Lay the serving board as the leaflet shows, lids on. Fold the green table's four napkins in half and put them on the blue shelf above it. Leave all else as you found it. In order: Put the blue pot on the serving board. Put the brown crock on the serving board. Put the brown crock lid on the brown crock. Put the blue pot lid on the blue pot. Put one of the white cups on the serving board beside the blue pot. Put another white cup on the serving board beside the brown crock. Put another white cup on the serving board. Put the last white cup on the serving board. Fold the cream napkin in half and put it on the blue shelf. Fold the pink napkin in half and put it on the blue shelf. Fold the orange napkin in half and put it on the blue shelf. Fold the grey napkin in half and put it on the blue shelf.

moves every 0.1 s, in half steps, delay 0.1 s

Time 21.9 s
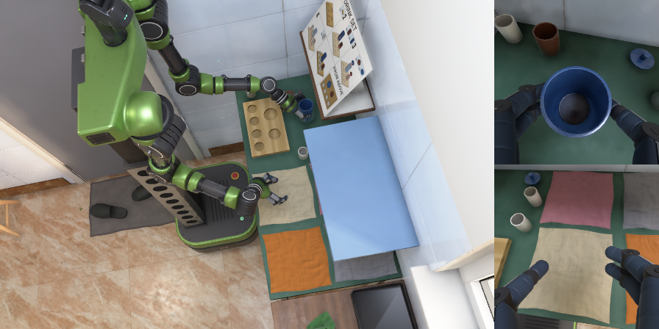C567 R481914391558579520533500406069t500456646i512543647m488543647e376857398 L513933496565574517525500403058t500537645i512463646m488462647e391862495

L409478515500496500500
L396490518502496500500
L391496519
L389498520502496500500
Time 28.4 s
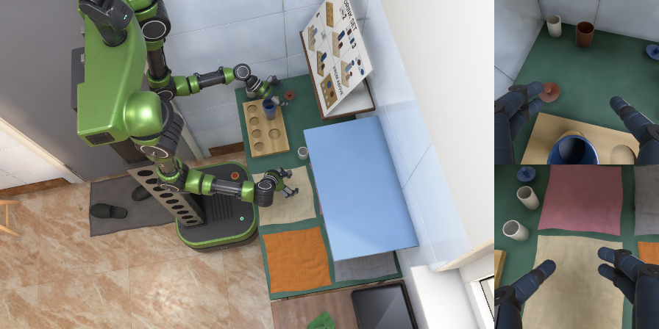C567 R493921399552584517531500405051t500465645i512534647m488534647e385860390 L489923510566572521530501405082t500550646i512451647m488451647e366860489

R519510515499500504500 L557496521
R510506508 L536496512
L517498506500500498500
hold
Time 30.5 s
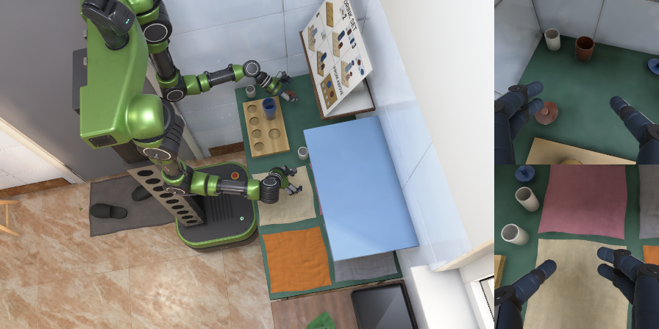C567 R497922402550585516531500405050t500466645i512533647m488533647e389865388 L499922514568571521530500405082t500550646i512451647m488451647e375866491

Re496550499 Le492548498
Re498554500 Le494552499
Re500556500 Le494556499
Re500558500 Le496558499
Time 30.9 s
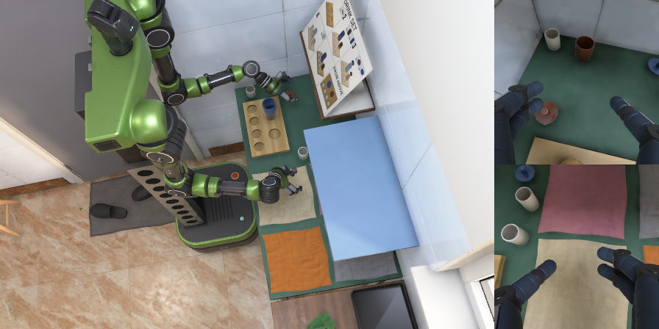C567 R497922402551585516531500405050t500466645i512533647m488533647e388872388 L498922514567571521530500405082t500550646i512451647m488451647e374873491

Re502560500 Le498558500
Re504560499 Le498560500
Re506560499 Le500560500
Re506560499 Le502560500
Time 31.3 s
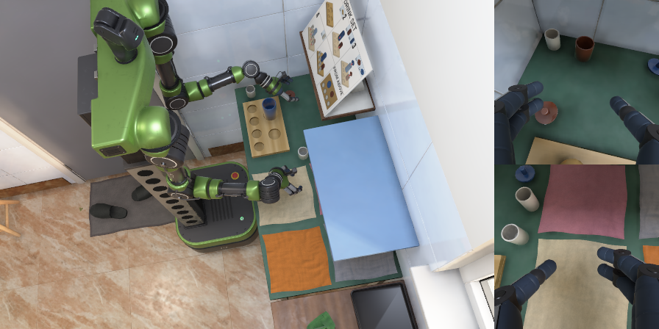C567 R497922402550585516531500405050t500466645i512533647m488533647e389881388 L498922513567571521530500405082t500550646i512451647m488451647e374882491

Re509560498 Le504560501
Re511560498 Le504560501
Re513560499 Le506560501
Re513560497 Le508560502
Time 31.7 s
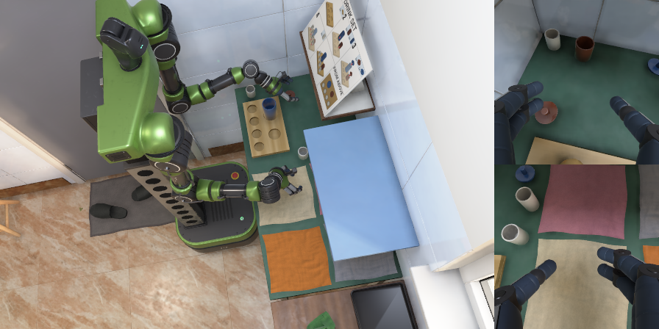C567 R497922402551585516531500405050t500466645i512533647m488533647e390891388 L498922514567571521530500405082t500550646i512451647m488451647e374891491

R498500500e515560497 Le510560502
Re517560498 L498500500e510558502
Re517554498 Le510552502
Re515546497 Le510544502
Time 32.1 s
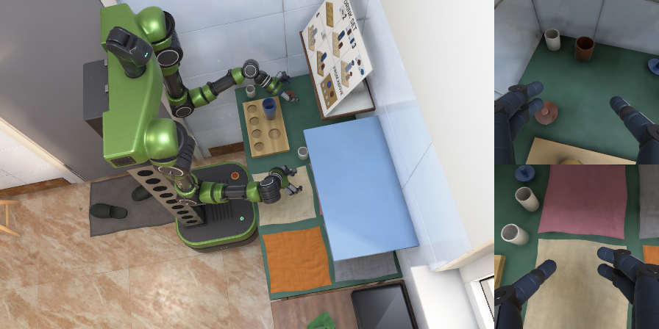C567 R497922402551585516531500405050t500466645i512533647m488533647e392900387 L498922514567571521530500405082t500550646i512451647m488451647e375900491

Re513536499 Le508536502
R498500500e511528498 L498500502e508528502
Re509522498 Le506522501
hold
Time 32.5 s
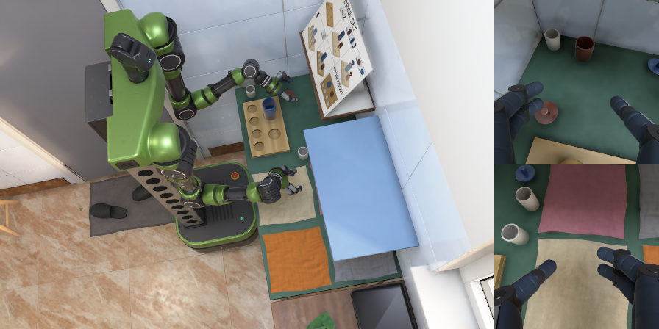C567 R497922402551585517531500405050t500466645i512533647m488533647e394906387 L498922513568571521530500405082t500550646i512451647m488451647e377906492

hold
hold
hold
L510506500
L526512504i500501500
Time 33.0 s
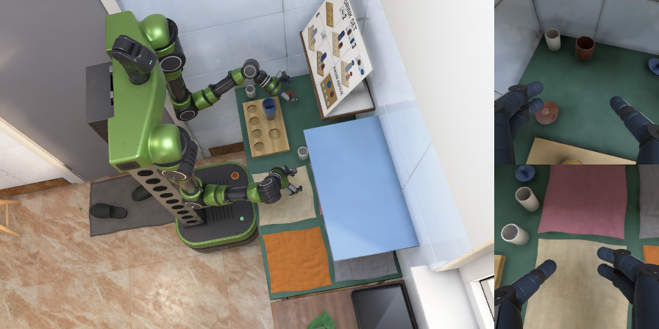C567 R497922402551585517531500405050t500466645i512533647m488533647e395908387 L498922514567571521530500405082t500550646i512451647m488451647e377908492

L549522509t500496500i500503500m500503500
L567528511t500498500i500501500m500502500
L585536515t500495500i500504500m500504500
L595540517498500500500t500499500i500501500m500500499
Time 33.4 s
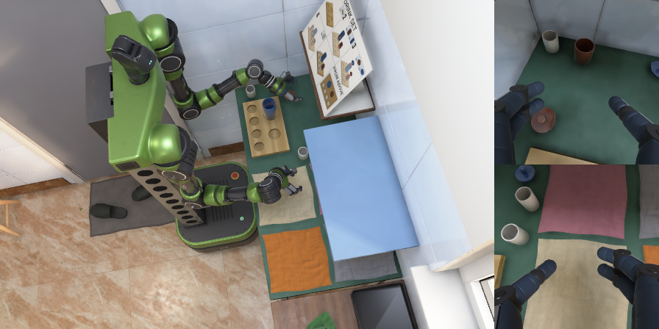C567 R497922402550585517531500405050t500466645i512533647m488533647e395908387 L504925515567571521530500405079t500548646i512453647m488452647e382908494

L602542519i500499500m500500499
L604544519i500499500m500500499
L605546517m500501500
L600550518
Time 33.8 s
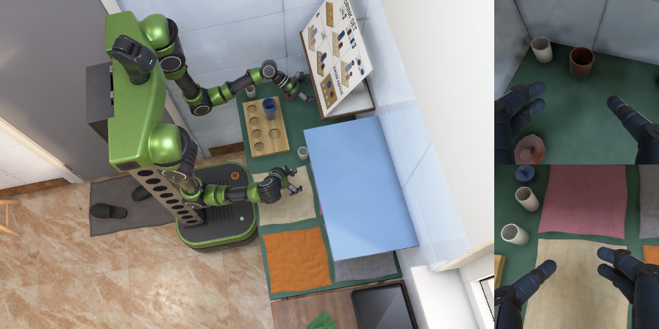C567 R497922402550585517531500405050t500466645i512533647m488533647e395908387 L520932518567571521530500405077t500547646i512453647m488453646e395908498

L597556517m500500501
L590562520
L580566520
L567566519
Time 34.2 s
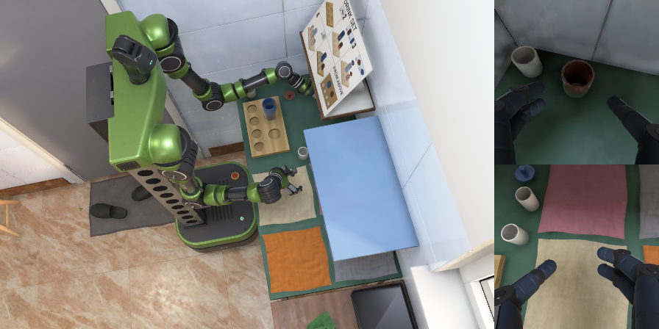C567 R497922402550585517531500405050t500466645i512533647m488533647e395908387 L535940520567571521530500405077t500547646i512453647m488454647e409905502

L554558516
L540546513
L523530507
hold
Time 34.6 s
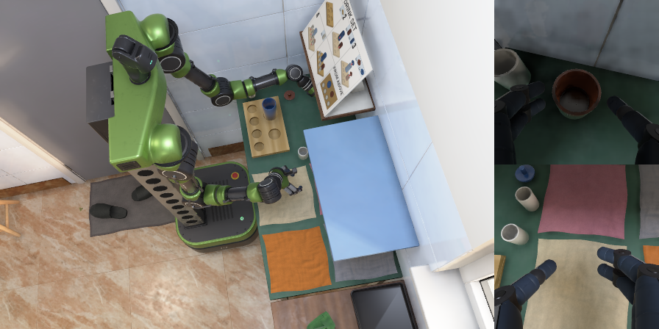C567 R497922402550585516531500405050t500466645i512533647m488533647e395908387 L545950523568571521530500405077t500547646i512453647m488454647e419901505

hold
L500500500
hold
hold
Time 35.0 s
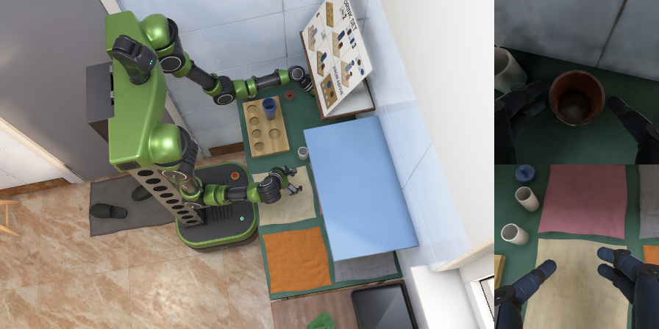C567 R497922402550585517531500405050t500466645i512533647m488533647e395908387 L546952524568571521530500405077t500547646i512453647m488454647e421901505

Lt500496500i500504500m500504500
L498496500502498500500t500497500i500503500m500502500
Lt500490500i500508500m500507500
L498496500t500494500m500506500
Lt500488500i500512500m500512500
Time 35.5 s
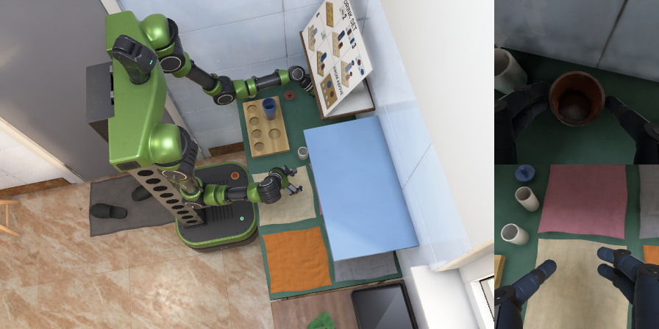C567 R497922402550585517531500405050t500466645i512533647m488533647e395908387 L547952524567571522531500405066t500541646i512458647m488458647e421901505

Lt500495500i500511500m500512500
Lt500495500i500505500m500505500
Lt500499500m500500499
Lt500491498i500504499m500505499
Lt500483496i500511498m500512498
Lt500479494i500516497m500517497
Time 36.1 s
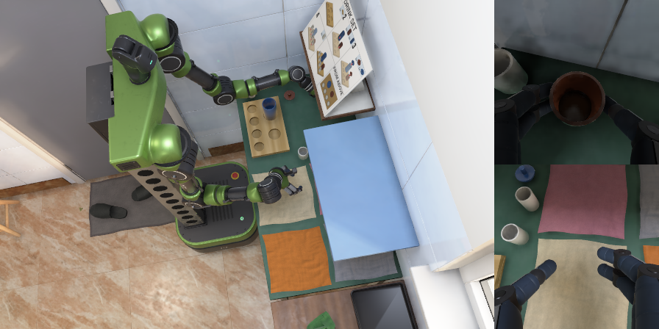C567 R497922402550585517531500405050t500466645i512533647m488533647e395908387 L547952524567571522531500405051t500534646i512467647m488466646e421901505

hold
Li500516496m500517496
Lt500481495
hold
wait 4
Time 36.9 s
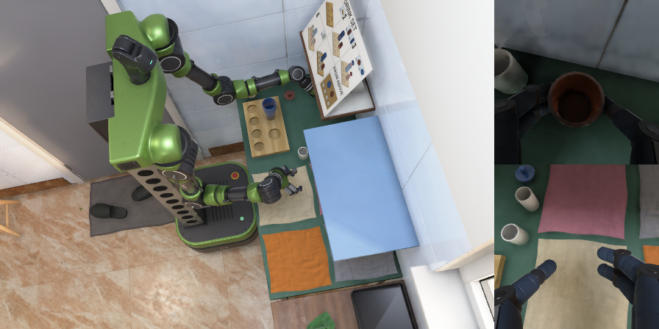C567 R497922402550585517531500405050t500466645i512533647m488533647e395908387 L547952524567571522531500405048t500532645i512468646m488467646e421901505

hold
L494482499
L490466498
L481446492
L469438481
L449444462
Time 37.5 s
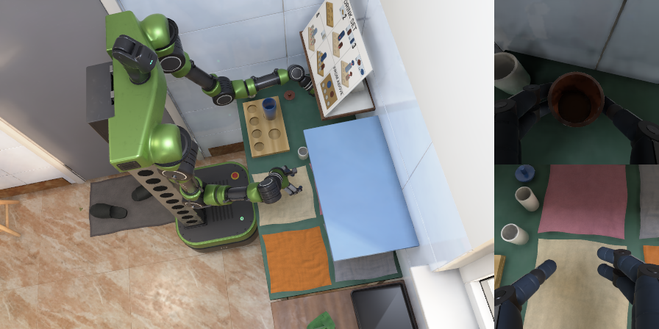C567 R497922402550585517531500405050t500466645i512533647m488533647e395908387 L546948523567571522531500405048t500532645i512468646m488467646e420901505

L431458444
L416472426
L408482418
L405488413
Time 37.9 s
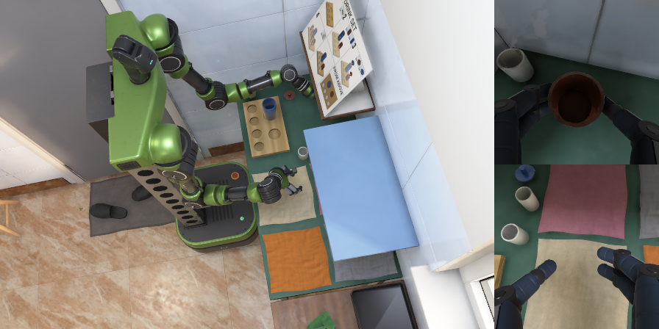C567 R497922402550585517531500405050t500466645i512533647m488533647e395908387 L537941516567571522531500405048t500532645i512468646m488467646e410905501

L403492413
L403492411
L403492411
L400492414
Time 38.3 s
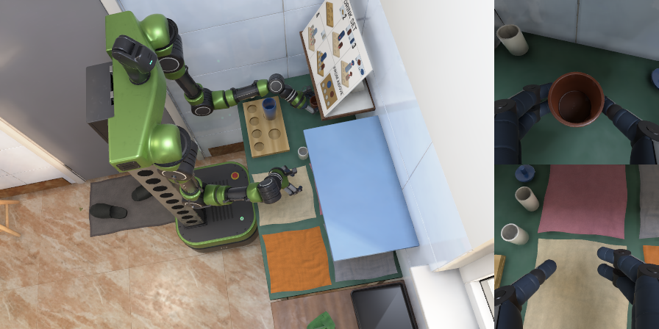C567 R497922402550585517531500405050t500466645i512533647m488533647e395908387 L523940503567571522531501405048t500532645i512468646m488467646e394908496

L397494418
L391494427500498500500
L388496434500496500500
L382496443
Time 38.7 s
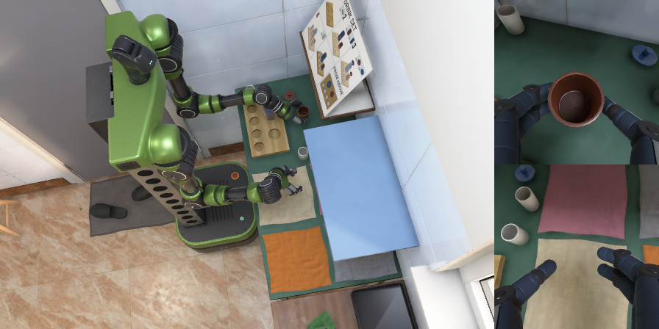C567 R497922402550585517531500405050t500466645i512533647m488533647e395908387 L507939490567571522531501405048t500532645i512468646m488467646e379908495

L380498449500494502500
L379500453500494502500
L383502456500494502500
L398512461
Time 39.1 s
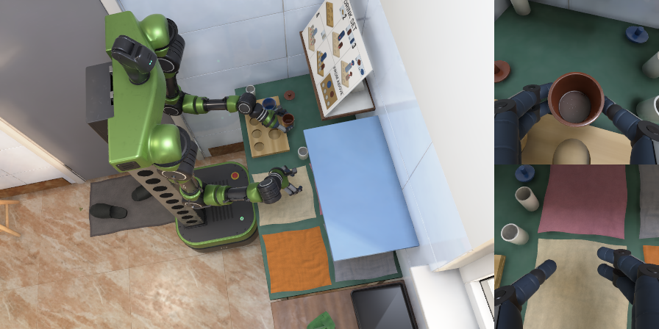C567 R497922402550585517531500405050t500466645i512533647m488533647e395908387 L490939481566571525534501406048t500532645i512468646m488467646e362905499

L417524469500496500500
L447538480
L472542490
L489534495
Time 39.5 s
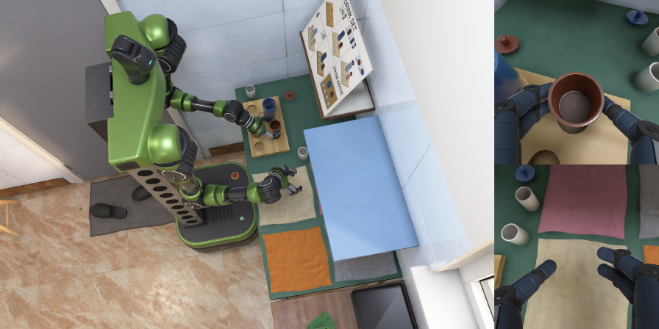C567 R497922402551585517531500405050t500466645i512533647m488533647e395908387 L476942476565571526536501407048t500532645i512468646m488467646e352901507

hold
hold
hold
hold
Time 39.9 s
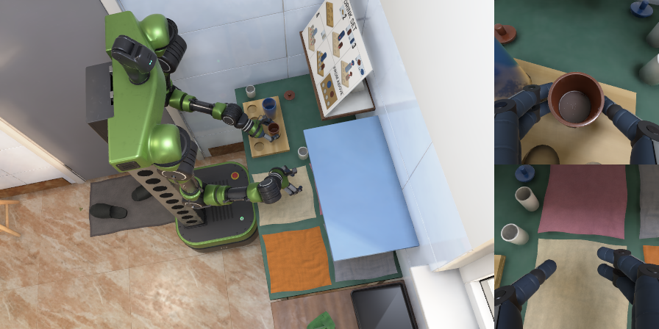C567 R497922402550585517531500405050t500466645i512533647m488533647e395908387 L474946476565571526537501407048t500532645i512468646m488467646e351901508

hold
L498502500
L498506500
L498510500502500500500
L498510500
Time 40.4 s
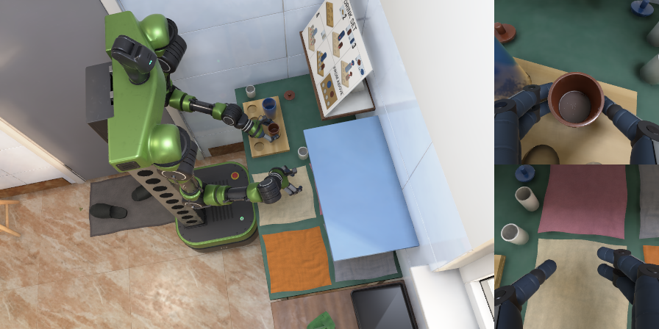C567 R497922402550585517531500405050t500466645i512533647m488533647e395908387 L474947476565571526537501407048t500532645i512468646m488467646e351901508

L500510500
L500512500
L500512500
L498512500
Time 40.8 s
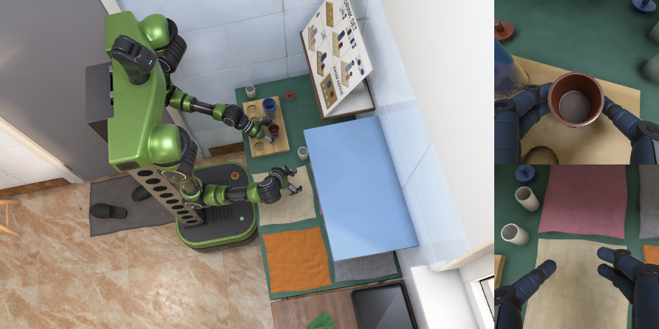C567 R497922402550585517531500405050t500466645i512533647m488533647e395908387 L474949476565571527536502407048t500532645i512468646m488467646e352901508

L498508500
hold
L498502500
hold
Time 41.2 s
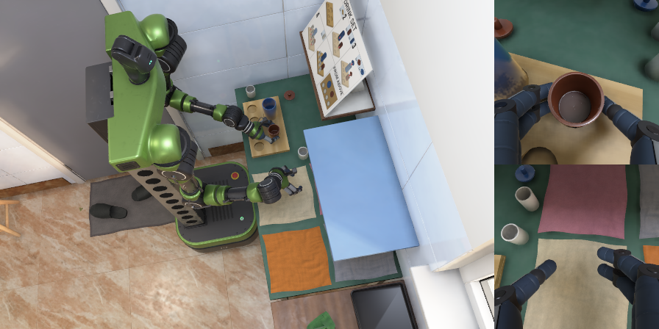C567 R497922402550585517531500405050t500466645i512533647m488533647e395908387 L474950475565571527536502407048t500532645i512468646m488467646e352901508

hold
Lt500490498i500508498m500509498
Lt500500501i500501500m500500501
Lt500502500i500499500m500499500
Lt500503500i500498500m500497500
Lt500503500i500497500m500497500
Lt500508500i500492500m500492500
Lm500494500
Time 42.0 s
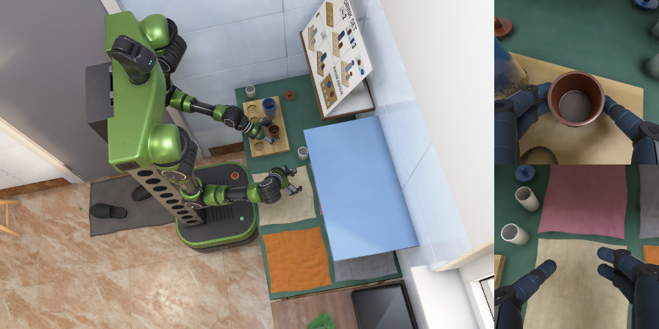C567 R497922402550585517531500405050t500466645i512533647m488533647e395908387 L474950475565571527536502407055t500536645i512464647m488463647e352901508

Lt500506500m500496500
hold
hold
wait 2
L498484500
